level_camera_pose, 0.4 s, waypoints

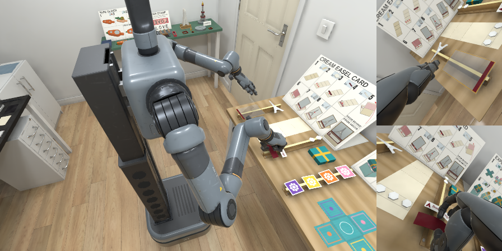R 333 734 529, 3 100 1, 99 -3 12, 11, tips 18 26 108, 26 64 109, 6 44 66, -13 42 58. L 243 684 902, -20 98 9, -98 -20 1, 27, tips 58 -103 74, 33 -143 96, 6 -150 105, -22 -144 97. Base. Camera 778, -6 72 69, 100 8 0
R583683382503600501599497512011t500500500i500500500m500500500r500500500 L561671476480598509402480501027t500500500i500500500m500500500r500500500 B500500500

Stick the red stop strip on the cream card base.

R584683400501600500600499509000t500502499i500495498m500500499 Li499500500m500497496r500499499
